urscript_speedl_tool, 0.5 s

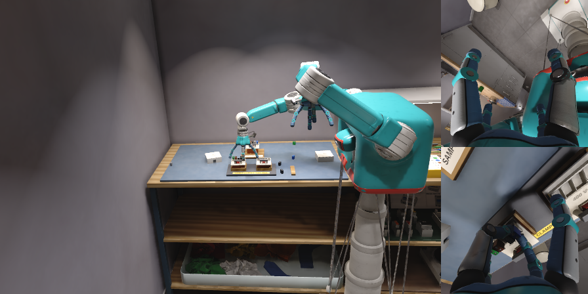R 74 779 1791, -2 100 -5, -10 -5 -99, 10, tips 0 -10 121, 76 0 122, 0 13 122, -75 0 122. L 322 438 1279, -7 87 -49, 10 49 86, 126, tips 0 73 123, 73 0 123, 0 -73 123, -73 0 123. Base. Camera 864, -3 37 93, 100 7 0

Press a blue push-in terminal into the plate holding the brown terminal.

speedl(in_tool([-0.004, 0.003, -0.036, 0.00, 0.00, 0.00]), a=5) # right
rq_move(255) # right
set_thumb([0.000, 0.001, -0.002]) # right
set_index([0.000, 0.000, 0.000]) # right
set_middle([0.000, 0.000, 0.000]) # right
set_ring([0.000, 0.000, 0.000]) # right
speedl(in_tool([0.001, 0.000, 0.000, 0.00, 0.00, 0.00]), a=5) # left
rq_move(0) # left
set_thumb([0.000, 0.000, 0.000]) # left
set_index([0.000, 0.000, 0.000]) # left
set_middle([0.000, 0.000, 0.000]) # left
set_ring([0.000, 0.000, 0.000]) # left
set_base([0.000, 0.000, 0.000])
